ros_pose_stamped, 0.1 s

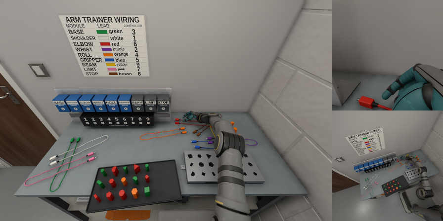R 700 26 39, 7 79 -61, 100 -9 0, 13, tips 12 21 104, 13 57 105, 5 37 63. Base. Camera 26 158 667, 77 -1 -63, -1 -100 0
pose: {position: {x: 0.7002, y: 0.0261, z: 0.0387}, orientation: {x: -0.662, y: -0.607, z: -0.323, w: 0.299}}
gripper: {position: 0.0131}
thumb: {thumb_x: 0.0124, thumb_y: 0.0212, thumb_z: 0.1045}
index: {index_x: 0.0128, index_y: 0.0573, index_z: 0.1052}
middle: {middle_x: 0.0052, middle_y: 0.0365, middle_z: 0.0626}
base: {forward: 0.0000, left: 0.0000, turn_left: 0.000}

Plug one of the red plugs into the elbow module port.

pose: {position: {x: 0.6933, y: 0.0510, z: 0.0294}, orientation: {x: -0.662, y: -0.607, z: -0.323, w: 0.298}}
gripper: {position: 0.0129}
thumb: {thumb_x: 0.0124, thumb_y: 0.0211, thumb_z: 0.1045}
index: {index_x: 0.0127, index_y: 0.0576, index_z: 0.1052}
middle: {middle_x: 0.0051, middle_y: 0.0365, middle_z: 0.0632}
base: {forward: 0.0003, left: -0.0003, turn_left: 0.000}
